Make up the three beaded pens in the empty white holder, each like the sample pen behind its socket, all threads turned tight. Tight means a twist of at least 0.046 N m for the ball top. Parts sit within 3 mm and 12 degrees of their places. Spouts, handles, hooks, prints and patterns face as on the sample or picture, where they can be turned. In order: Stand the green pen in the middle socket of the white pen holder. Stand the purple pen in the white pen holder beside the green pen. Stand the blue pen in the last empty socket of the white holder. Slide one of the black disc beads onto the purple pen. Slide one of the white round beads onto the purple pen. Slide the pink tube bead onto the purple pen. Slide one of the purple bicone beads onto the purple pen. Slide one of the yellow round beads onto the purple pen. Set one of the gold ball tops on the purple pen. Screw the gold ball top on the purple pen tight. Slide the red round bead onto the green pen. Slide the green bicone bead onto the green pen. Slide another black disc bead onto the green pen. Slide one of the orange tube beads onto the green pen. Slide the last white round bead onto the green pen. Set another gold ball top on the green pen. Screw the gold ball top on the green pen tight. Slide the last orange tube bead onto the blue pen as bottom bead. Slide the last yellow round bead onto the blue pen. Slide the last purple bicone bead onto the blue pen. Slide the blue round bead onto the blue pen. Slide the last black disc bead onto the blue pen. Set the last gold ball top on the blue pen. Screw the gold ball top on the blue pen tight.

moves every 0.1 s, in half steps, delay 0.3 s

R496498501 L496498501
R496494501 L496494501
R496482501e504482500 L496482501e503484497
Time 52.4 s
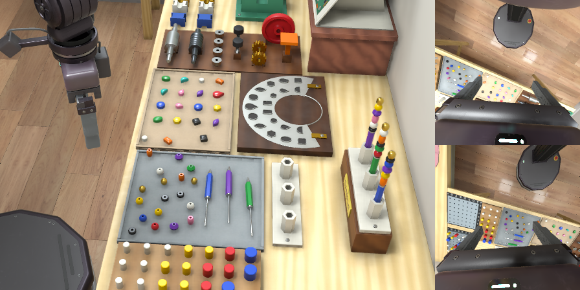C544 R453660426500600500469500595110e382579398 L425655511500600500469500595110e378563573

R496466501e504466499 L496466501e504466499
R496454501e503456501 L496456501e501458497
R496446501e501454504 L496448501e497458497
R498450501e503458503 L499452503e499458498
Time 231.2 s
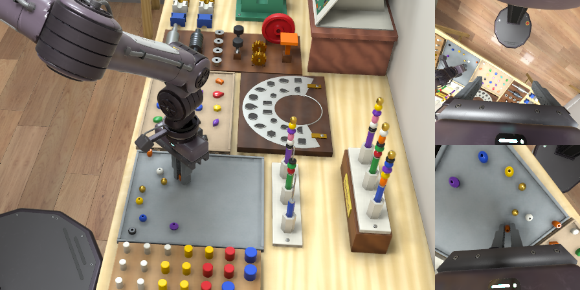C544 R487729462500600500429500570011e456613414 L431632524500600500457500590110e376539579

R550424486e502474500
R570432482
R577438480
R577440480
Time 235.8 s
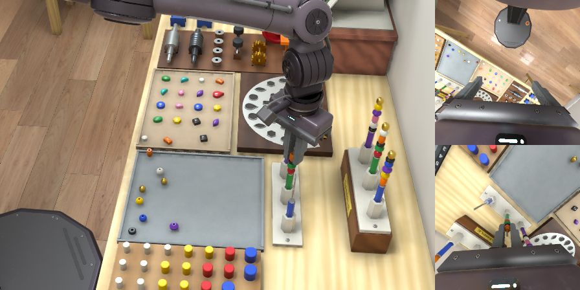C544 R541701448500600500429500570011e469609440 L431632524500600500457500590110e376540579

R496498501500500500500
R496498501
hold
hold
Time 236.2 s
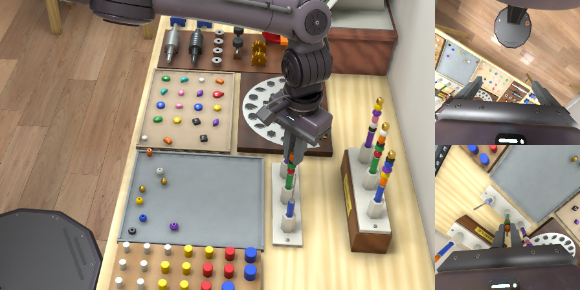C544 R541701448500600500429500570012e469608440 L431632524500600500457500590110e376540579

hold
hold
R494488501
R494470501
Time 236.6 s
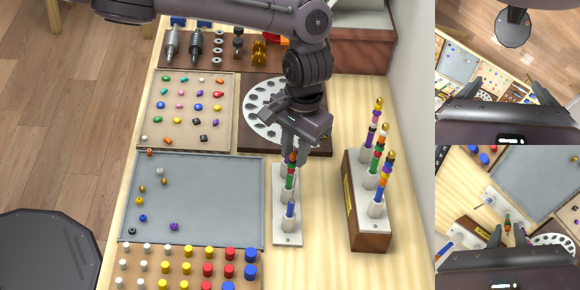C544 R541702448500600500429500570025e469609440 L431632524500600500457500590110e376540579

R486454503
R471442509500498500500
R447462512500494500500e477468446
R421506521500490500500 Le505500497
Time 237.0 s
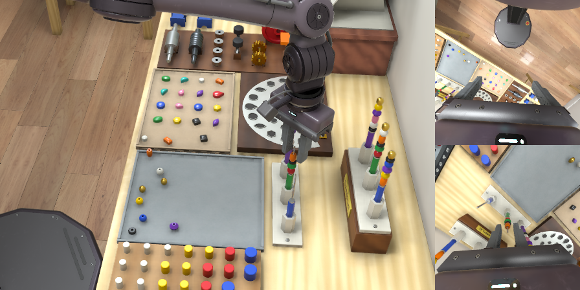C544 R540696448500600500429500570025e469605437 L431632524500600500457500590110e376540579

R405536524498488500500
R406542528500486500500
R406544528500486502500
R405542526500488502500
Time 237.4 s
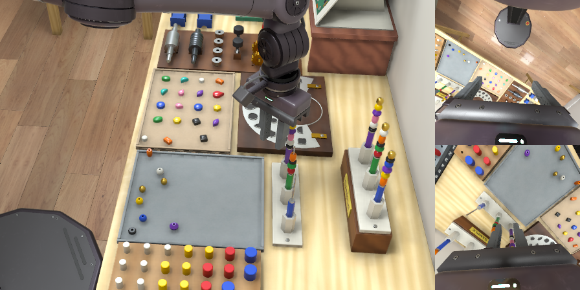C544 R523697453501600499423501564025e462601422 L431632524500600500457500590110e376539579

R405542526500488500500
R404542527500488500500
R404542527502488500500
R407542526502486500500
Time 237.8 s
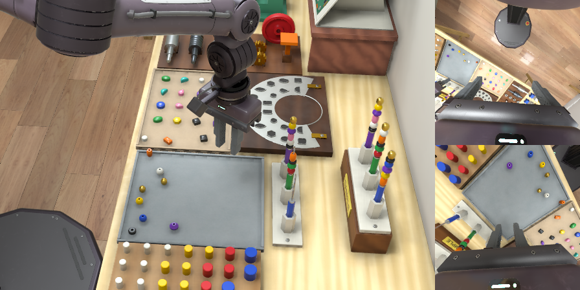C544 R505705458500600499418501558025e455605412 L431632524500600500457500590110e376540579

R409546525500486502500
R413550524500488502500
R433546520500492500500
R460540511500496500500
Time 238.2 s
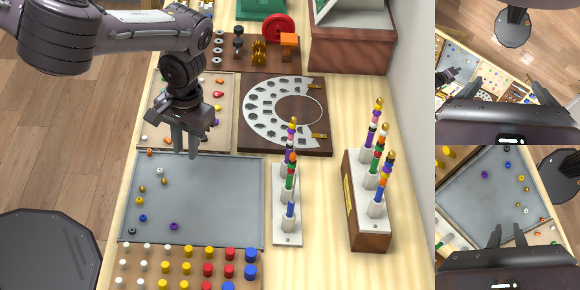C544 R484716463500600500413500549025e452608409 L431632524500600500457500590110e376540579

R481528505
R494512501
hold
hold
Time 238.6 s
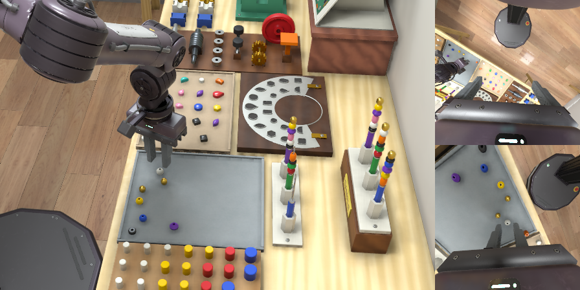C544 R474725466500600500411500545025e453611410 L431632524500600500457500590110e376540579

hold
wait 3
R500500500
hold
R499498502
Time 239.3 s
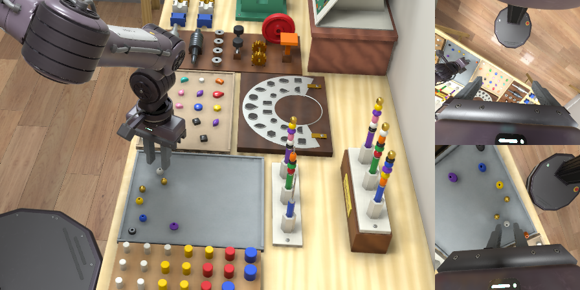C544 R475725466500600500411500545025e453611410 L431632524500600500457500590110e376540579

hold
hold
R498512500
R498524500
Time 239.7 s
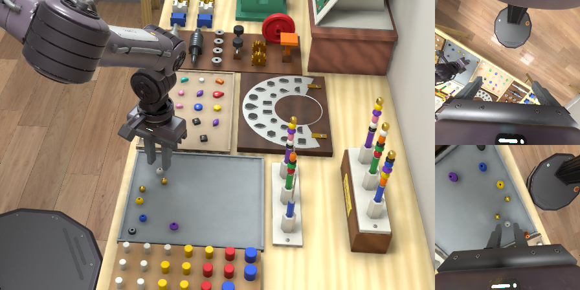C544 R475725466500600500411500545025e454612410 L431632524500600500457500590110e376540579

R498528500
R498526500
R498514500
hold
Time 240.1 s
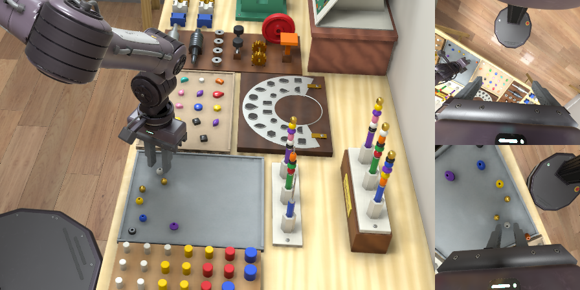C544 R475730466500600500411500545025e455613412 L431632524500600500457500590110e376540579

hold
R498498500500498500484
hold
hold
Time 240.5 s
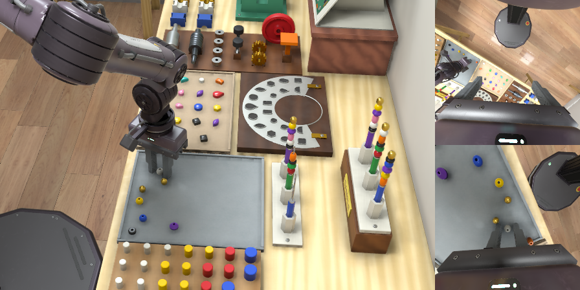C544 R475732466500600500411500545025e455614413 L431632524500600500457500590110e376540579

hold
hold
hold
hold
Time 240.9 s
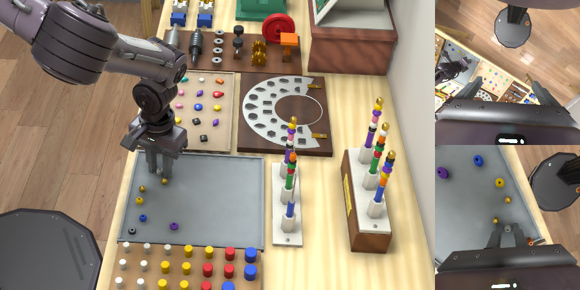C544 R475732466500600500411500545019e455614413 L431632524500600500457500590110e376540579

hold
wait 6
R496482501
R500462500
R514440497
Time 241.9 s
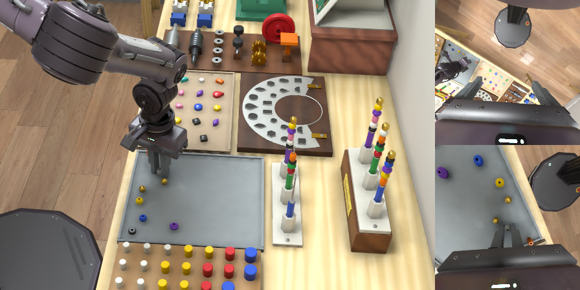C544 R475732466500600500411500545014e455614413 L431632524500600500457500590110e376540579

R531426491
R554430483
R573440479
R581446477
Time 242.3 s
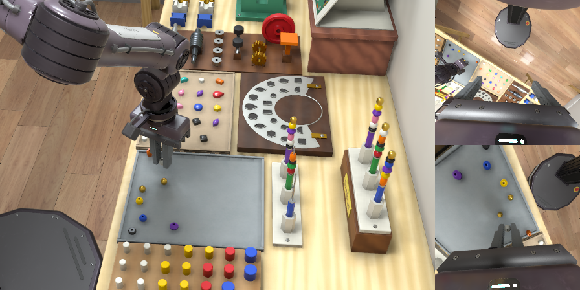C544 R480718465500600500411500545014e452610409 L431632524500600500457500590110e376540579

R583448479
R583448479
R581448477
R579446478
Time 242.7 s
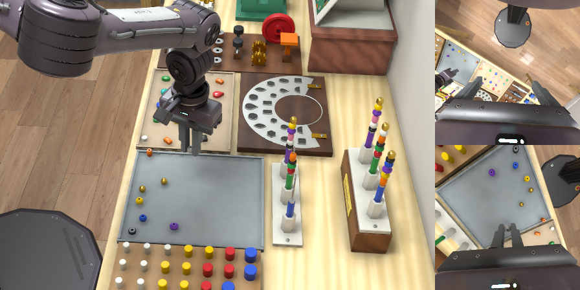C544 R499706460500600500410499545014e453607409 L431632524500600500457500590110e376540579

R579446476
R581448477e531476546
R583452477
R585460478
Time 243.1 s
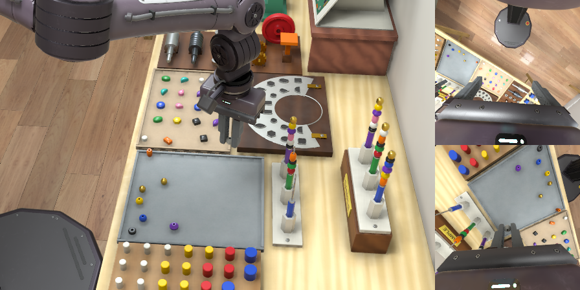C544 R518695454499600500411499545014e457604415 L431632524500600500457500590110e376540579

R580476481
R565488487500502498500e536498582
R541494492
R519494495
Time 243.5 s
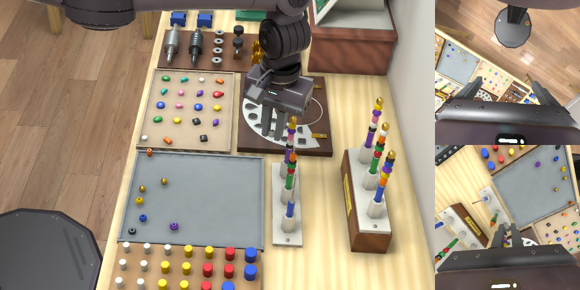C544 R537688450499600500411499545014e466601430 L431632524500600500457500590110e376540579

hold
hold
hold
hold
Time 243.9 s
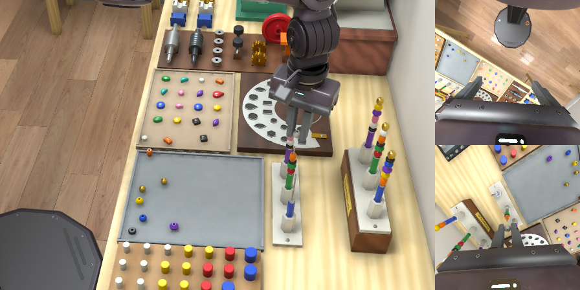C544 R541687449500600500411500545014e469601438 L431632524500600500457500590110e376539579

hold
hold
hold
hold
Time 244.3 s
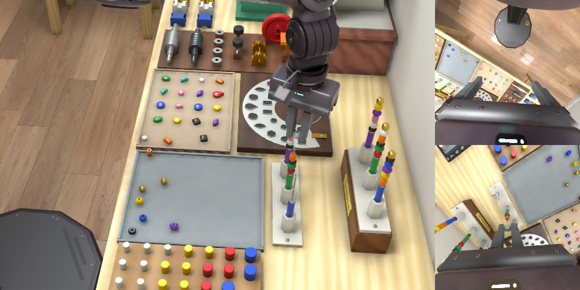C544 R541688449500600500411500545014e469601438 L431632524500600500457500590110e376539579

R492496500
hold
hold
hold
R494510499
